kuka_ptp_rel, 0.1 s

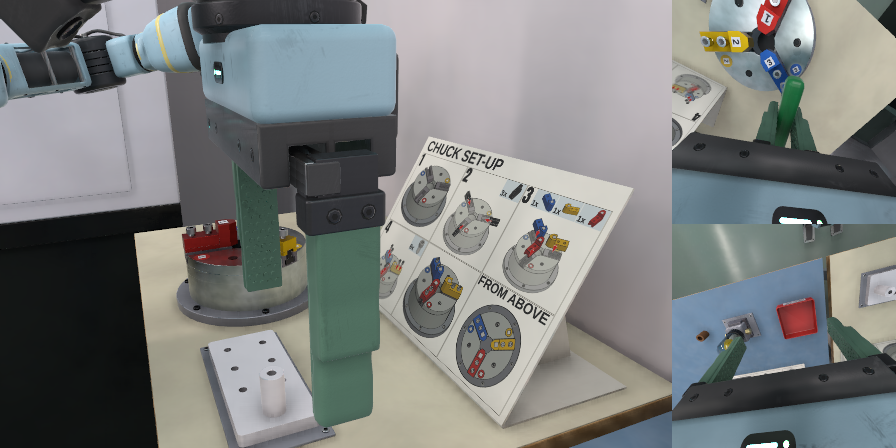R joints 4 113 16 125 -66 85 -142, 312 -387 300, 0 0 -100, 0 100 0, 110. L joints 100 60 -79 98 -88 101 -124, 460 362 251, 0 -1 -100, -31 95 -1, 17. Torso joints 509. Base. Camera 255 -598 413, 34 89 -31, 93 -36 -2

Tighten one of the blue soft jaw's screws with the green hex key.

R: PTP_REL {A1 0.06, A2 -0.01, A3 0.00, A4 0.00, A5 0.01, A6 0.03, A7 0.00}
L: PTP_REL {A1 1.10, A2 -0.04, A3 -1.40, A4 -0.18, A5 0.47, A6 -0.52, A7 -10.52}
L: GRIP(0.0)
